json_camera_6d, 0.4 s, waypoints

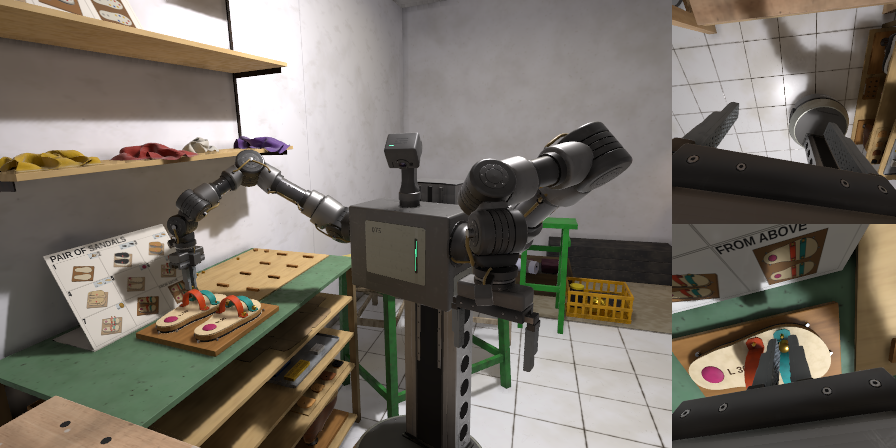R -483 203 1390, 5 97 22, 43 -22 88, 13. L 265 215 711, 5 97 22, -72 -12 68, 110. Base. Camera 568, -5 -97 -22
{"right": {"position": [-0.483, 0.203, 1.390], "rotation": [-0.902, -0.055, 0.427, 0.428, -0.223, 0.876], "gripper": 0.013}, "left": {"position": [0.265, 0.215, 0.711], "rotation": [-0.691, 0.191, -0.697, -0.721, -0.117, 0.683], "gripper": 0.110}, "base": [0.000, 0.000, 0.000]}

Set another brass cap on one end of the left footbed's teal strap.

{"right": {"position": [-0.484, 0.209, 1.388], "rotation": [-0.903, -0.054, 0.425, 0.427, -0.212, 0.879], "gripper": 0.000}, "left": {"position": [0.265, 0.214, 0.712], "rotation": [-0.691, 0.191, -0.697, -0.721, -0.116, 0.683], "gripper": 0.110}, "base": [0.000, 0.000, 0.000]}
